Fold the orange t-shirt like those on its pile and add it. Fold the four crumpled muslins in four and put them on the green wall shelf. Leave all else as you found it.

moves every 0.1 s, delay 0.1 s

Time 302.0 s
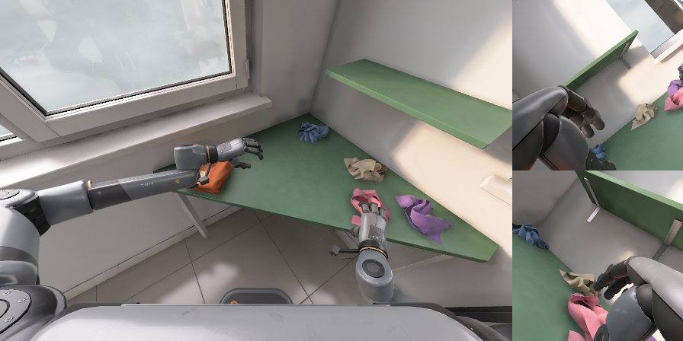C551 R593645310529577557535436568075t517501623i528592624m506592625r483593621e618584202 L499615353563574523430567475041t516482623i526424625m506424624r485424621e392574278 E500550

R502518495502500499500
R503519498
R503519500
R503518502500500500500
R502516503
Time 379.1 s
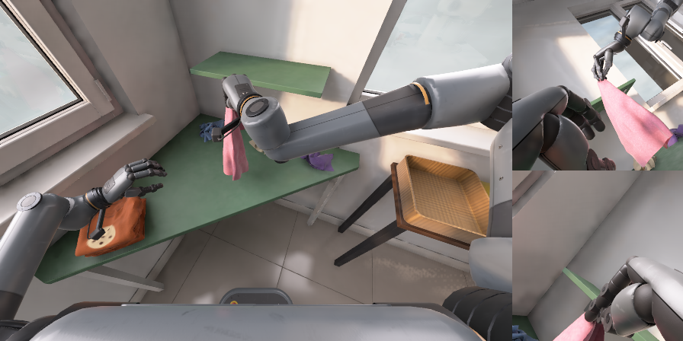C551 R483564362475571566474429566000t511553619i523544623m506569624r487553619e589526300 L426610327565553554459585466036t517480624i526427624m506427625r485427621e396600210 E500550

hold
hold
hold
hold
hold
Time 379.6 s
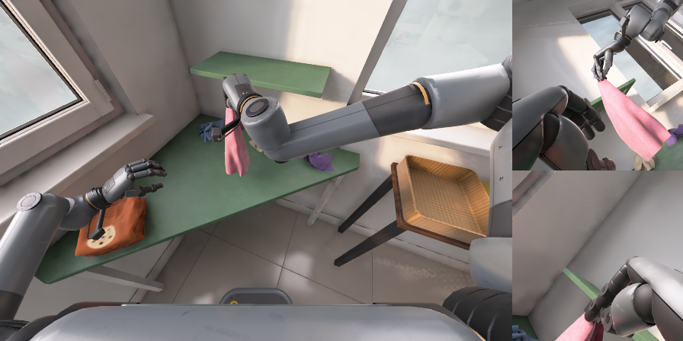C551 R483564362475571566474429566000t511553619i523544623m506569624r487553619e589526300 L426610327565553554459585466036t517480624i526427624m506427625r485427621e396600210 E500550

hold
hold
hold
hold
hold
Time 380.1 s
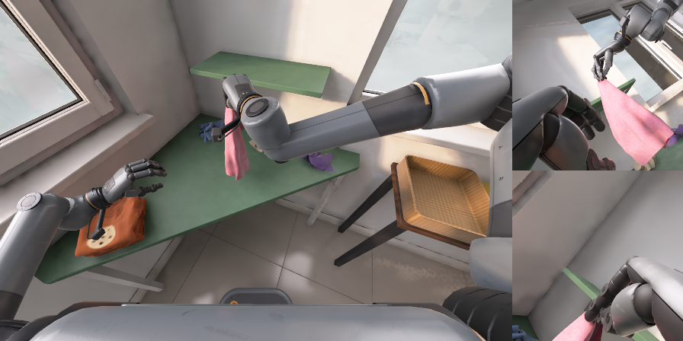C551 R483564362475571566474429566000t511553619i523544623m506569624r487553619e589526300 L426610327565553554459585466036t517480624i526427624m506427625r485427621e396600210 E500550

hold
hold
hold
hold
hold
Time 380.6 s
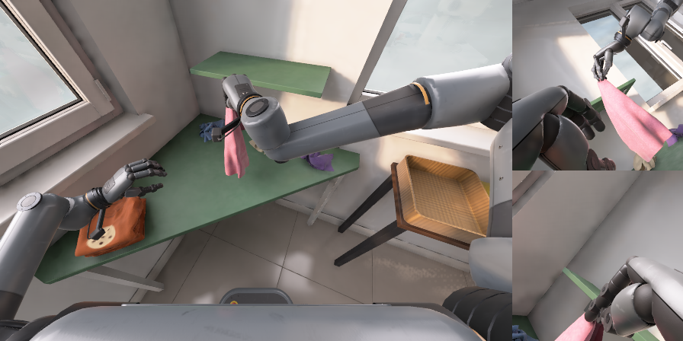C551 R483564362475571566474429566000t511553619i523544623m506569624r487553619e589526300 L426610327565553554459585466036t517480624i526427624m506427625r485427621e396600209 E500550

hold
hold
hold
hold
hold
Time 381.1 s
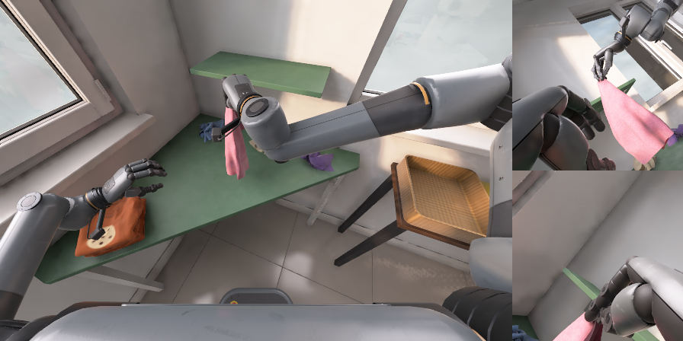C551 R483564362475571566474429566000t511553619i523544623m506569624r487553619e589526300 L426610327565553554459585466036t517480624i526427624m506427625r485427621e396600209 E500550

hold
hold
hold
hold
hold
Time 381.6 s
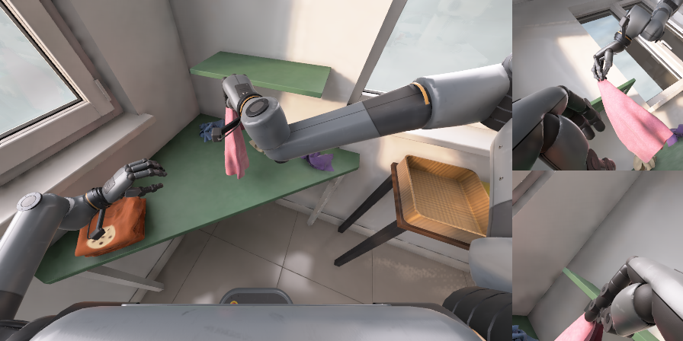C551 R483564362475571566474429566000t511553619i523544623m506569624r487553619e589526300 L426610327565553554459585466036t517480624i526427624m506427625r485427621e396600209 E500550

hold
hold
hold
hold
hold
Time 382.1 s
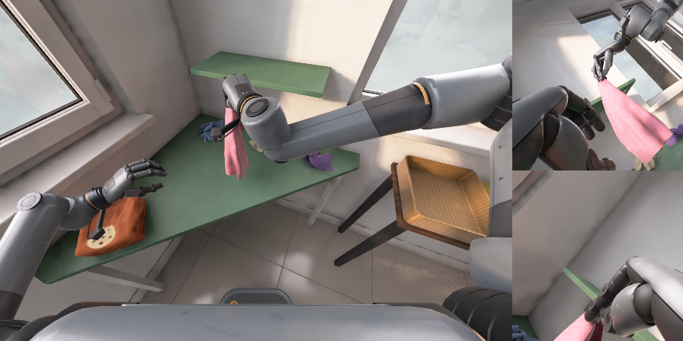C551 R483564362475571566474429566000t511553619i523544623m506569624r487553619e589526300 L426610327565553554459585466036t517480624i526427624m506427625r485427621e396600209 E500550

hold
hold
hold
hold
hold
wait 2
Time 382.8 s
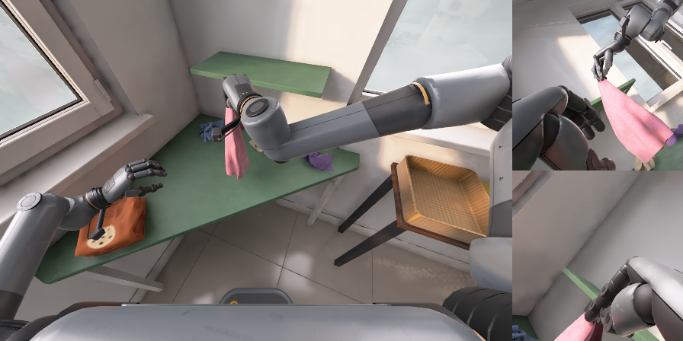C551 R483564362475571566474429566000t511553619i523544623m506569624r487553619e589526300 L426610327565553554459585466036t517480624i526427624m506427625r485427621e396600209 E500550

hold
hold
hold
hold
R500499500500498500500 L500500501498500499500
R499498499500495500500 L500500502497499497500
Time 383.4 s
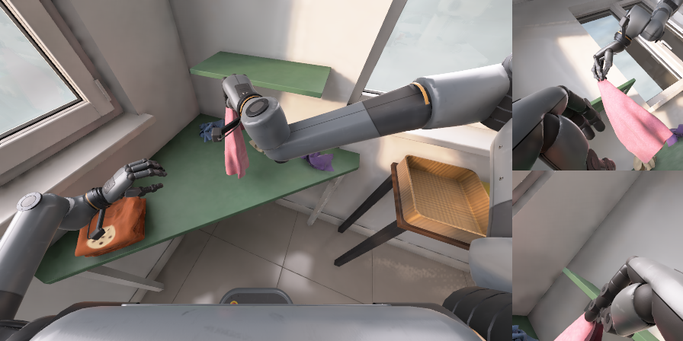C551 R483563362474571566473429566000t511553619i523544622m506569624r487553619e590526300 L426610327566553553460585465036t517480624i526427624m506427625r485427621e396600210 E500550

R499496499500492500500 L501500502495499495500
R498495499500489500500 L502501503493499493500e502503502
R497494500499487500500 L502501504491499492500e505506503
R497493500499485499500 L501501505489498491500e503504503
R497493500500484499500 L501502505488498491500
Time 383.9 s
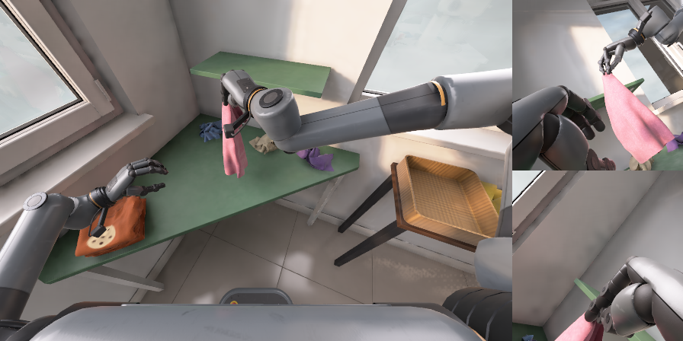C551 R481561362462572558459430559000t511553619i523544622m506569624r487553619e596527297 L426611329572551548472583453036t517480624i526427624m506427625r485427621e397602211 E500550

R497493499500483500500 L501502505488498490500
R497493499499482500500 L501501505489498490500
R497493500499483500500 L502501505489498490500e499501502
R496493500500483500500 L502502506488498490500e502504502
R496492500500482500500 L502502505488498490500
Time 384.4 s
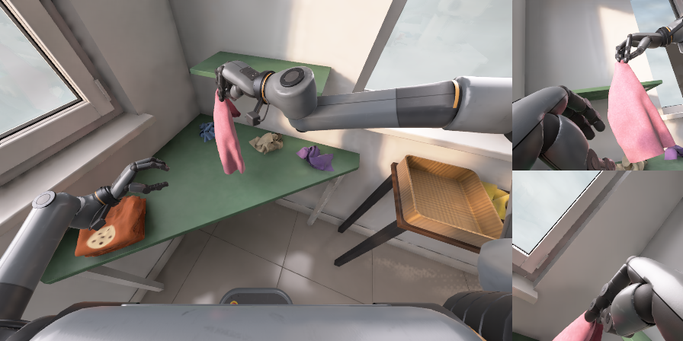C551 R479557361447573544442431544000t511553619i523543622m506569624r487553619e601532295 L427611331579546539489575434036t517480624i526427624m506427625r485427621e396601212 E500550

R497492500500482500500 L501501505488498489500
R497493500499482500500 L501502505488498489500
R496493500499482500500 L501502505488498490500e499499502
R495493501500482499500 L501502505488498490500e501502501
R496493501500483499500 L502502505488498490500
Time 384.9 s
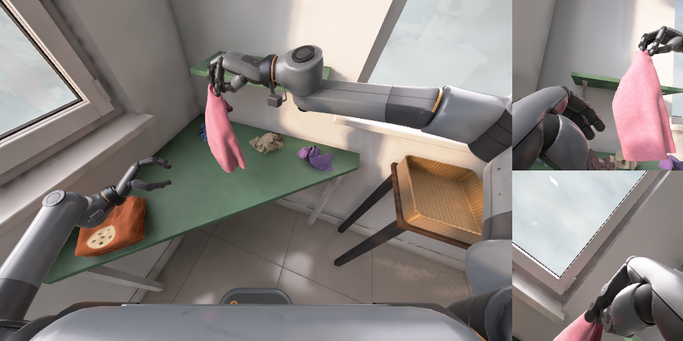C551 R477554360437574523429433522000t511553619i523543622m506569624r487553619e599542299 L428612334587537533505558419036t517480624i526427624m506427625r485427621e395601213 E500550

R496493500499483500500 L501502505488498490500
R495493500499482500500 L501502504489498490500
R495493500499482500500 L501502504489498490500
R495493500500483499500 L502502505488498490500e496495502
R495493500500484499500 L502502505488498490500e499499502
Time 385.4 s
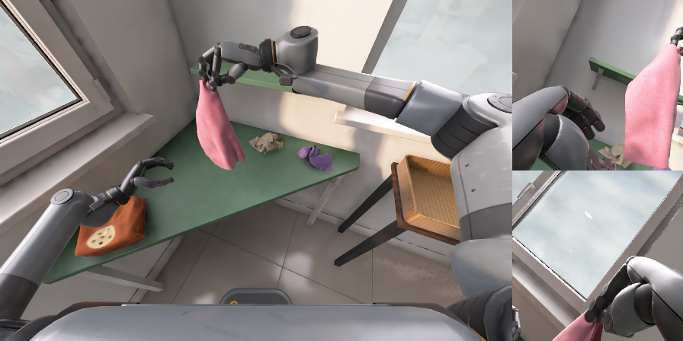C551 R474550360434575501425434498000t511553619i523543622m506569624r487553619e589544305 L429613336592527529518537409036t517480624i526427624m506427625r485427621e392598214 E500550

R495493500499483499500 L502502504489498490500
R496493500499483499500 L502502504489498490500
R495493501500484499500 L501502505489498490500
R495494501500485499500 L501502505489498491500
R495494500500486499500 L502502504490499492500
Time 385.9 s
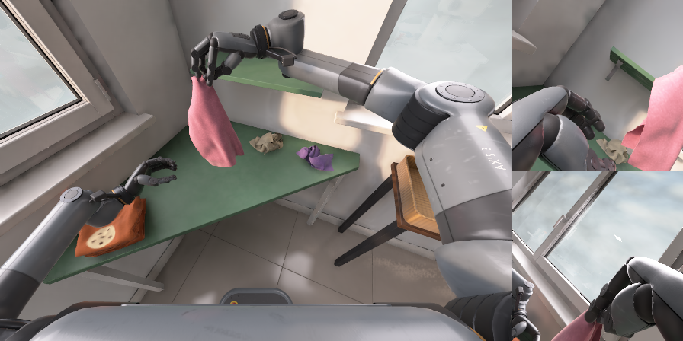C551 R472546359438576481428435476000t511553619i523543622m506569624r487553619e571542310 L430614339595514528526513404036t517480624i526427624m506427625r485427621e389595216 E500550

R496495500499488500500 L501501503492499493500e499499502
R497496499499491500500 L501501502494499495500
R498497499500494499500 L501500501496499496500
hold
L501500500499500500500
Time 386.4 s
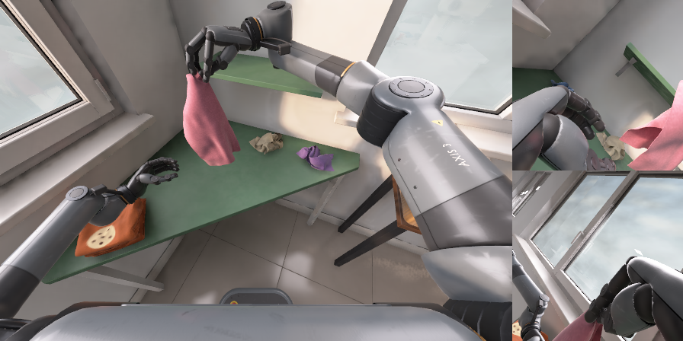C551 R471545358442577472431436466000t511553619i523543622m506569624r487553619e559542312 L431614340596508528528501404036t517480624i526427624m506427625r485427621e389594217 E500550

R500500500500500500500
hold
hold
hold
hold
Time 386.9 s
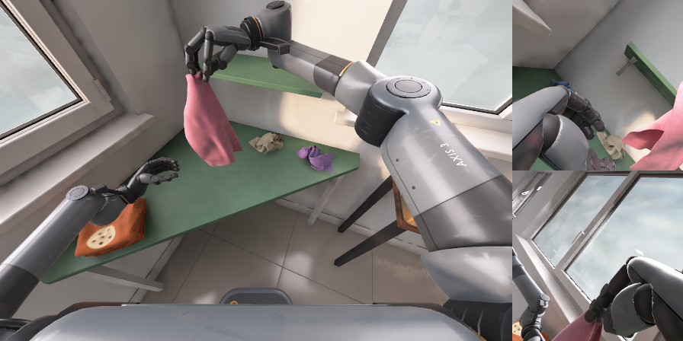C551 R471545358442577472431436466000t511553619i523543622m506569624r487553619e559542312 L431614340596509528528500404036t517480624i526427624m506427625r485427621e388594217 E500550

hold
hold
hold
hold
hold
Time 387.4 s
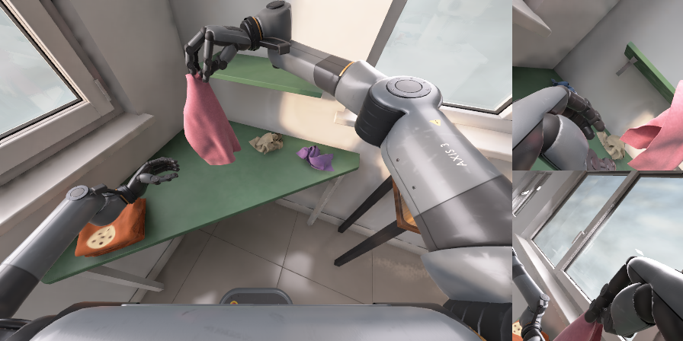C551 R471545358442577472431436466000t511553619i523543622m506569624r487553619e559542312 L431614340596509528528500404036t517480624i526427624m506427625r485427621e388594217 E500550

hold
hold
hold
hold
hold
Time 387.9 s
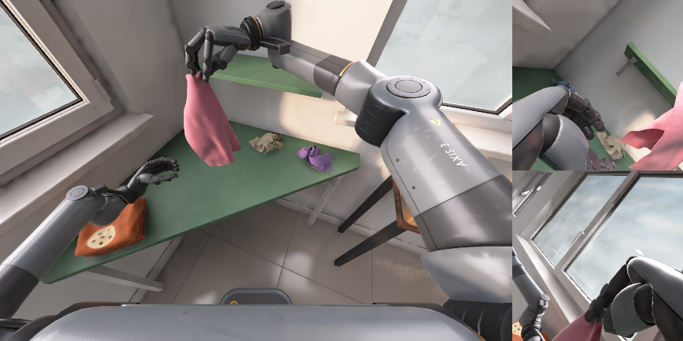C551 R471545358442577472431436466000t511553619i523543622m506569624r487553619e559542312 L431614340596509528528500404036t517480624i526427624m506427625r485427621e388594217 E500550

hold
hold
hold
hold
hold
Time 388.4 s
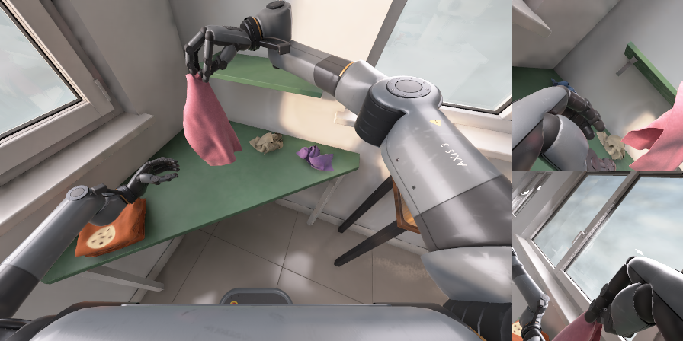C551 R471545358442577472431436466000t511553619i523543622m506569624r487553619e559542312 L431614340596509528528500404036t517480624i526427624m506427625r485427621e388594217 E500550

hold
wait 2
L503500502500501499500t500498500i500502500m500502500r500502500
L506500505500502499500t500495499i500501500m500501500
L511500508500504499500t500498500m500502500
L515501510500506498500t500496499i500501500
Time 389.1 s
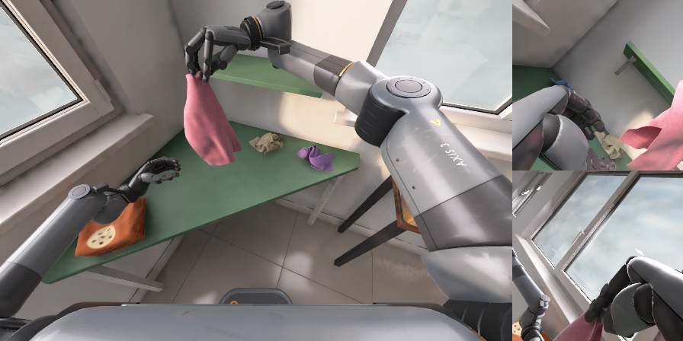C551 R471545358442577472431436466000t511553619i523543622m506569624r487553619e559542312 L433614342596508526526500403032t517477623i526428624m506428625r485428621e388595220 E500550

L518501512501506498500t501494499i500503500m500502500
L520501512501506498500t500501500i500501500m500501500
L522501511500505499500
L522501509500504499500m500499500
L522500508500503499500
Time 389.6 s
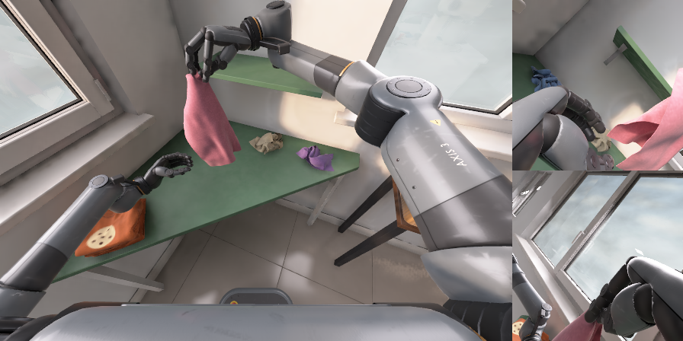C551 R471545358442577472431436466000t511553619i523543622m506569624r487553619e559542312 L443614347599504515515500401030t517476623i526429624m506430625r485429621e391600230 E500550

L522500506
L523500504
L523501503
L521500503e499498509
L518500502
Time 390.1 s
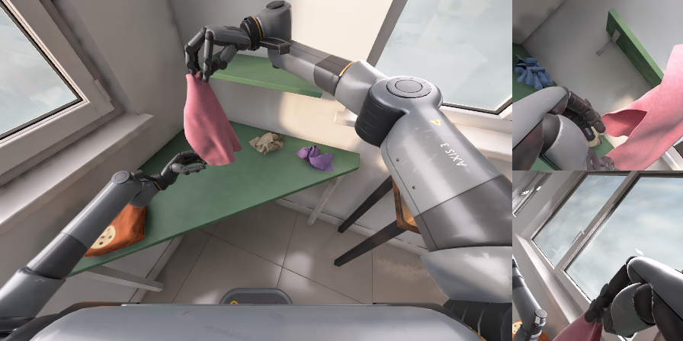C551 R471545358442577472431436466000t511553619i523543622m506569624r487553619e559542312 L455615351599503513513500401031t517477623i526429624m506429625r485429621e391601235 E500550

L514500501
L510500500
hold
L501500500
hold
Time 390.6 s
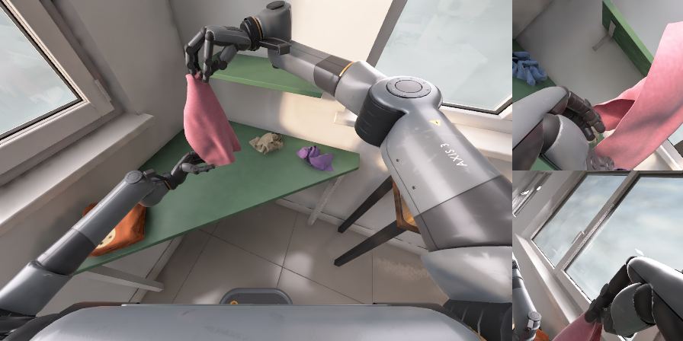C551 R471545358442577472431436466000t511553619i523543622m506569624r487553619e559542312 L461615351599503513513500401031t517477623i526429624m506429625r485429621e391600237 E500550

hold
Lt500495500i500504500m500505500r501506500
hold
Li500504500m500505500r501506500
Lt500496500i500504500m500505500r501506500
Lt500497500i500504500m500505500r501506500
Lt500496500i500504500m500505500r501506500
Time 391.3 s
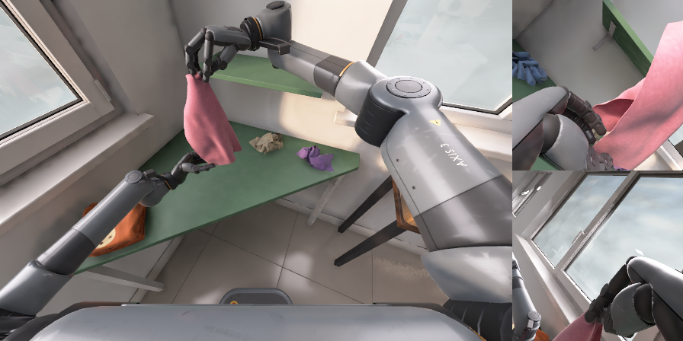C551 R471545358442577472431436466000t511553619i523543622m506569624r487553619e559542312 L461615351599503513513500401019t517471623i525435624m506436625r486437621e391600237 E500550

Lt500496500i500504500m500505500r501506499
Lt500496500i500504500m500505500r501506499
Lt500496500i500504500m500505500r501506500
Lt500496500i500504500m500506500
Lt500496500i500504500m500506500r500503500
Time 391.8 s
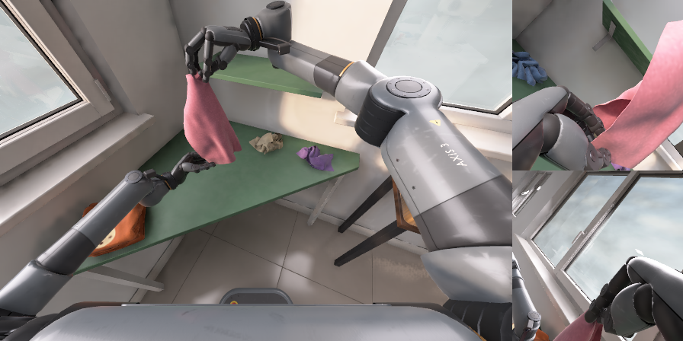C551 R471545358442577472431436466000t511553619i523543622m506569624r487553619e559542312 L461615351599503513513500401007t517466623i525441625m506444625r487446621e391600237 E500550

Lt500496500i500505500m500506500r500505500
Lt500496500i500505500m500506500r500505500
Lt500495500i500505500
Lt500495500i500505500
Lt500493499i499506499
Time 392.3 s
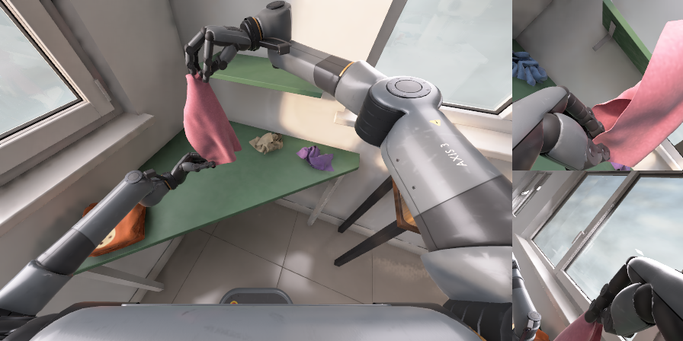C551 R471545358442577472431436466000t511553619i523543622m506569624r487553619e559542312 L461615351599503513513500401000t517462624i524447625m506450626r487452621e391600237 E500550

Lt501492497i500505498m500505497
Lt502480493i499511496m500508496
Lt504470487i499516493m500511494
Lt504468485i499518492m500511494
hold
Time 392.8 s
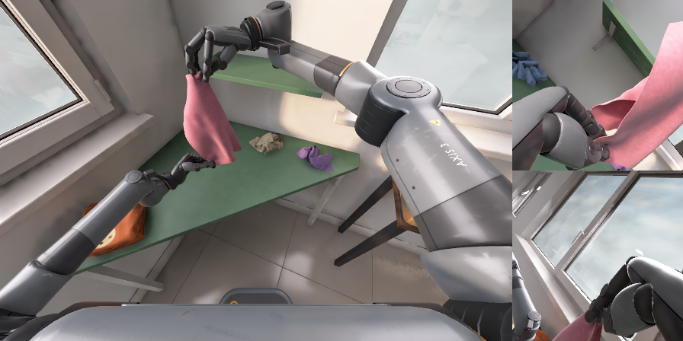C551 R471545358442577472431436466000t511553619i523543622m506569624r487553619e559542312 L461615351599503513513500401000t517460624i524449625m506450626r487453621e391600237 E500550

hold
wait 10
R502500499500502500500 L497496499501501502500
R503501498500505500500 L494492498501501505500
R505502497500508500500 L491487496501501508500
R506502497499510499500 L489483494502502510500
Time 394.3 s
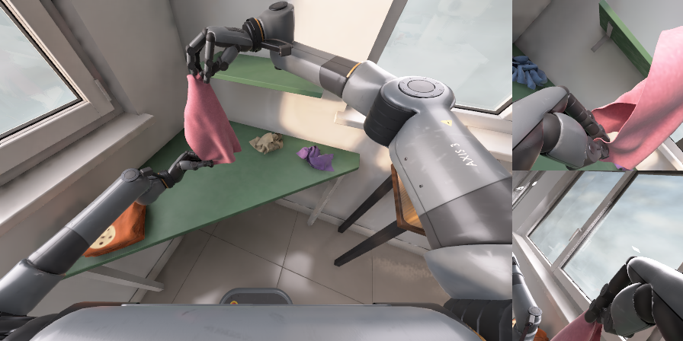C551 R472545358441577476429436471000t511553619i523543622m506569624r487553619e566542311 L459612350599510512512502401000t517460624i524449625m506450626r487453621e387595237 E500550

R507503496499512499500 L487480493503502512500
R508505495498514499500 L485478493503502514500
R508506495498514499500 L485476493503502514500t504470486
R508506496498513499500 L485476493504502514500
R507507496497512500500 L486477493504501513500e488457494
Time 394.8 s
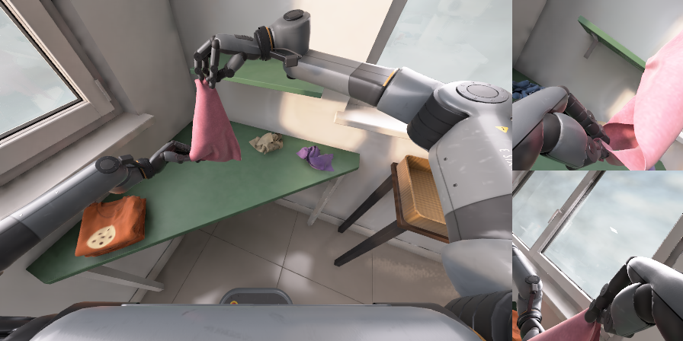C551 R475548357438578488423437491000t511553619i523543622m506569624r487553619e584542307 L451601346594534510507510401000t517459624i524449625m506450626r487453621e377574235 E500550

R506508496496512500500 L486478494504501513500
R506508496496512499500 L487478494504501513500
R506509496497511499500 L489478495505500512500
R506509496497510499500 L490478495506500511500
R505509496496509499500 L490479495506499511500
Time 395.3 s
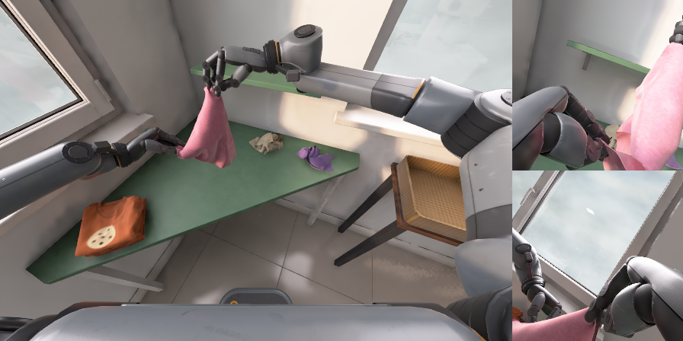C551 R479553355437578497422438512000t511553619i523543622m506569624r487553619e595542301 L444590343583554513503520402000t517459624i524448625m506450626r487453621e375554231 E500550

R505510496496509499500 L490479496506499511500
R504512496495508500500 L491479496507499512500
R505513497494508500500 L491478496508498513500
R505514496493507499500 L492478496509498513500
R504515496493507500500 L492477496509497513500e502500484
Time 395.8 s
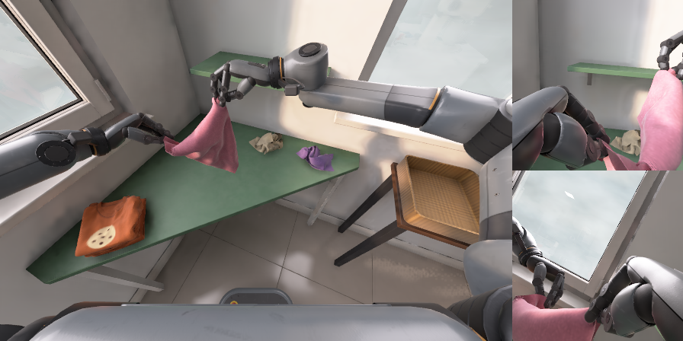C551 R481560353438578498425441530000t511553619i523543622m506569624r487553619e600542297 L439580341568569524499533406000t517458624i524448625m506450626r487453621e376543223 E500550

R504515496492507500500 L492478496509497513500e501508484
R504517496491506500500 L492479496510497513500e500514483
R503515497491505500500 L493481496509497512500e500518487
R502510498494503500500 L497488498506498507500e500512493
R501503500 L499496500
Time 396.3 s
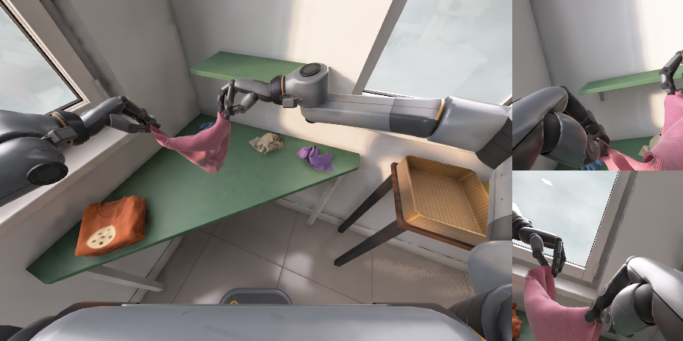C551 R483567352437577493429446546000t511553619i523543622m506569624r487553619e603543295 L435570340551577538496546412000t517458623i524448625m506450626r487453621e377550216 E500550

hold
hold
hold
R501507498496503501500t507513494i499492496m500495499r500501501 L498493498504499505500
R502515497492505501500t506498500i500505501m500498500r499508502 L496486497507498509500
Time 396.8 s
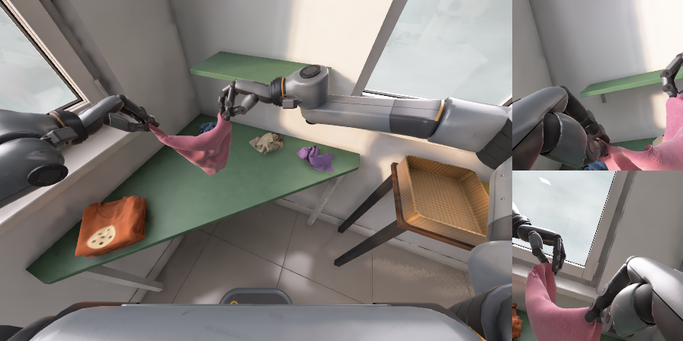C551 R483568352437577493430447548000t511553619i523543622m506569624r487553619e604543295 L434569340549578540495548413000t517458623i524448625m506450626r487453621e377550216 E500550

R503518497490505501500t503481503i502521503m500502500r499515502 L496484496508497510500
R504518499490504501500t504473505i503530503m500504501r499512501 L497486497508497510500
R503518499491504502500t503470505i503534504r499509500 L498488498507497508500e501505496
R502517499491503502500t507467504i502524501r499508500 L498491499506497507500e501498496
R502517500491503502500t504487501i501506500m500501500 L498492499505498505500e501491495
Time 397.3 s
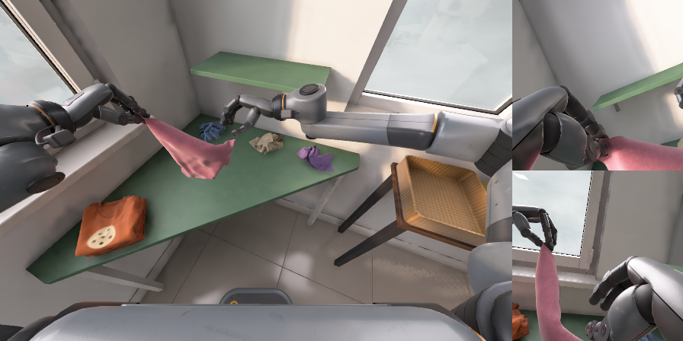C551 R484578351434573484436455562034t515524623i526575625m506572625r485569621e605547294 L432562339533578553491558419000t516458623i524448625m506450626r487453621e377553213 E500550

R502517501491503503500t502497501i500498500 L500493499504498504500e502488498
R503517501491504503500t500503500 L500494500504498504500e501489498
R503517502490504504500 L501494500504498505500e500493498
R502517502490503505500 L500494500504498504500e501494499
R502518502489503505500 L500495500504498504500e501496500
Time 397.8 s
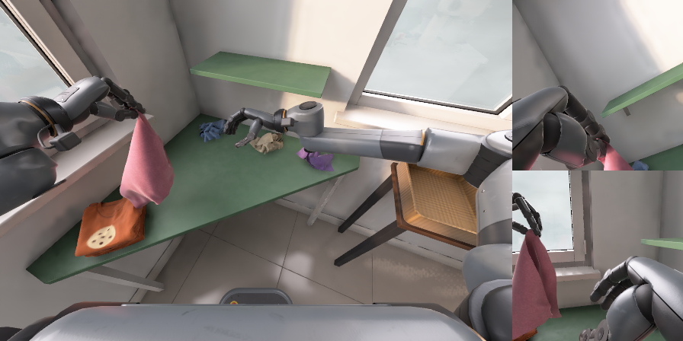C551 R485587351428565476443464573036t517521624i526573625m506573625r485573621e605555294 L432558339525576560489563424000t516458623i524448625m506450626r487453621e378548211 E500550

R502517503489504505500 L500495500503498504500e500498500
R503517504489504506500 L500495500503498503500e500498500
R503518504489504506500 L500496500503499503500e501498501
R502519504488504507500 L500496500503499503500e500498499
R502519504488503508500 L500496500503498503500e501500502
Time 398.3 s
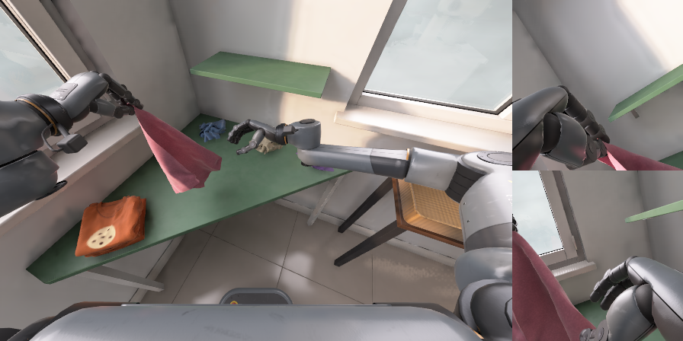C551 R486596353419550468452475584036t517521623i526573625m506573625r485573621e605566293 L431556339518574565487567427000t516457623i524448625m506450626r487453621e378547211 E500550

R502519505488503508500 L500497501503498502500e500501502
R502518506488504508500 L501497501503498502500
R501519505487504509500 L500497501502498502500
R501520505487503510500 L500498502502498501500
R501519506488503510500 L500498502502498501500
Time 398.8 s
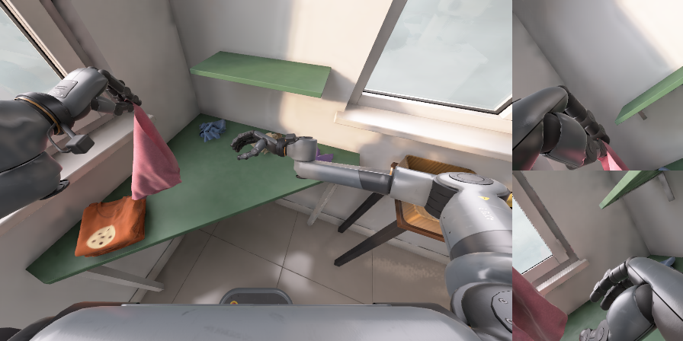C551 R487606356411528464459489591036t517521623i526573625m506573625r485573621e602578291 L431554340513572569487570429000t516457623i524448625m506451626r487453621e377548213 E500550

R501517506489503509500 L500499502
R500515505490502508500 L500499502501499500500
R500512504492502506500
R500508503494502504500 L500500500500499500500
R500504501497501502500
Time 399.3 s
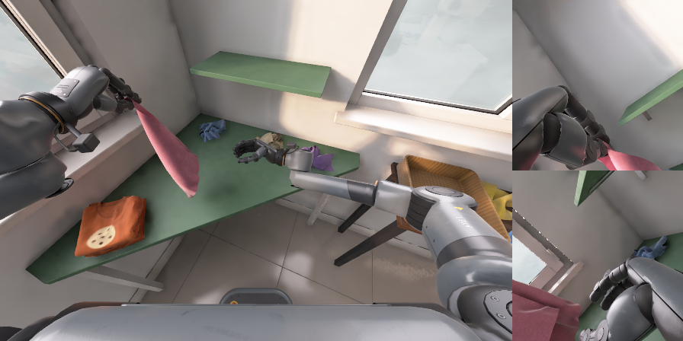C551 R487612358407509464464499593036t517521623i526573625m506573625r485573621e598586289 L431554341511571570489571430000t516457623i524448625m506451626r487453621e377548214 E500550

R500501500 L501500500
hold
hold
hold
hold
